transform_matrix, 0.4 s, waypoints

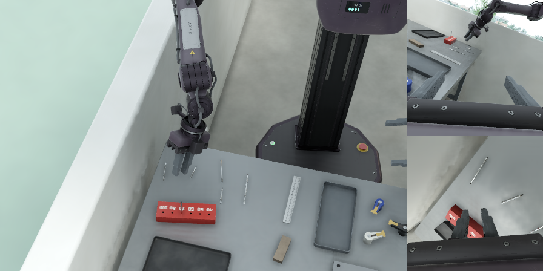R 535 -506 63, 42 -23 -88, -55 70 -44, 22. L 438 79 111, 3 -99 -11, -97 -6 25, 110. Camera 1531 -391 1437, -63 -3 -77, -6 100 1
right matrix: -0.721 -0.555 0.415 0.535 -0.673 0.704 -0.228 -0.506 -0.166 -0.444 -0.881 0.063; gripper: 0.022
left matrix: 0.256 -0.966 0.035 0.438 -0.096 -0.061 -0.994 0.079 0.962 0.251 -0.108 0.111; gripper: 0.110

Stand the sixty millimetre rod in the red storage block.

right matrix: -0.939 -0.116 0.325 0.508 -0.163 0.979 -0.123 -0.531 -0.304 -0.169 -0.938 0.055
left matrix: 0.255 -0.966 0.035 0.438 -0.096 -0.061 -0.994 0.079 0.962 0.250 -0.108 0.111
